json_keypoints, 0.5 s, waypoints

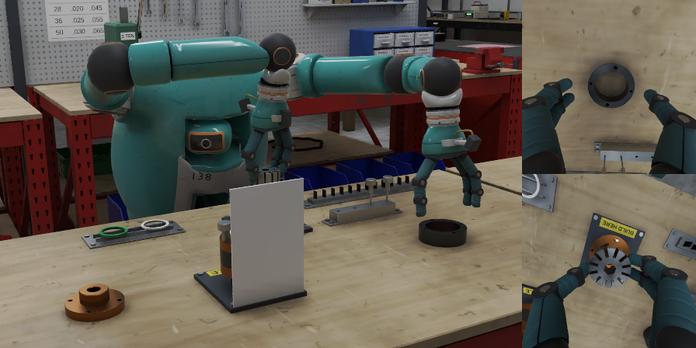R 445 -28 976, -13 -5 -99, -37 93 0, 50, tips 0 -34 145, 12 34 147, -12 34 147. L 677 231 931, 13 0 -99, -1 -100 0, 102, tips 0 60 146, 12 -59 147, -12 -59 147. Base. Camera 1627 -632 1320, -86 43 -26, 45 89 -2
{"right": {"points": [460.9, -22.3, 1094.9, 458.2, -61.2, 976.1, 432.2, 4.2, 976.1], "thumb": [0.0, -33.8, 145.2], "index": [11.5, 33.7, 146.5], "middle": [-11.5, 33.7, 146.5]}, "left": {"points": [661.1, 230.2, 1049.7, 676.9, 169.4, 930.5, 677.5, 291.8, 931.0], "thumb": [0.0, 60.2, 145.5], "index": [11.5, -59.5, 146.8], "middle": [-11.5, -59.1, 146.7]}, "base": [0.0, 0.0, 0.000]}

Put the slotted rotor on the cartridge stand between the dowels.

{"right": {"points": [460.8, -22.3, 1087.6, 454.8, -54.0, 968.7, 434.5, -2.4, 968.9], "thumb": [0.0, -17.1, 141.5], "index": [11.5, 20.5, 144.2], "middle": [-11.5, 20.6, 144.2]}, "left": {"points": [660.8, 230.1, 1049.9, 676.7, 169.2, 930.7, 677.3, 291.9, 931.3], "thumb": [0.0, 60.4, 145.5], "index": [11.5, -59.9, 146.7], "middle": [-11.5, -59.5, 146.7]}}
